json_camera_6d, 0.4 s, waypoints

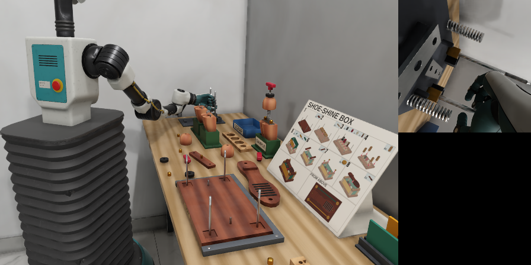R 97 -129 1762, 89 42 -16, 31 -31 90, 12, tips 17 28 106, 18 66 107, 6 43 74, -10 40 66, -22 39 59. Base. Camera 536, -1 -94 -33
{"arm": {"position": [0.097, -0.129, 1.762], "rotation": [-0.323, 0.853, 0.410, 0.309, -0.315, 0.897], "gripper": 0.012, "thumb": [0.017, 0.028, 0.106], "index": [0.018, 0.066, 0.107], "middle": [0.006, 0.043, 0.074], "ring": [-0.010, 0.040, 0.066], "little": [-0.022, 0.039, 0.059]}, "base": [0.000, 0.000, 0.000]}

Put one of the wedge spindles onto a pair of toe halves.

{"arm": {"position": [0.097, -0.129, 1.762], "rotation": [-0.324, 0.853, 0.409, 0.307, -0.315, 0.898], "gripper": 0.003, "thumb": [0.017, 0.033, 0.106], "index": [0.018, 0.058, 0.107], "middle": [0.006, 0.043, 0.073], "ring": [-0.010, 0.040, 0.067], "little": [-0.022, 0.039, 0.059]}, "base": [0.000, 0.000, 0.000]}
